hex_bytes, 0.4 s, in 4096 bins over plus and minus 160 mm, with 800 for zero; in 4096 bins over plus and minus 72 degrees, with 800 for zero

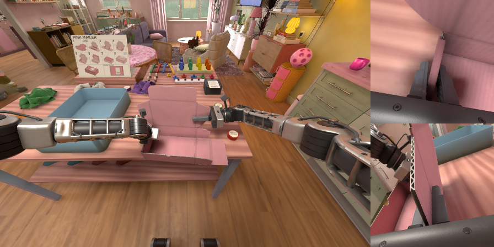R 45 389 425, -99 13 0, 2 11 99, 3. L -173 482 391, -7 85 52, 99 11 -5, 14. Base. Head 0 45. Camera 1318, 0 71 71, 100 0 0

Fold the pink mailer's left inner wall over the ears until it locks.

85E7F9665802801808C8279C8168B4800800800E90800800800800800
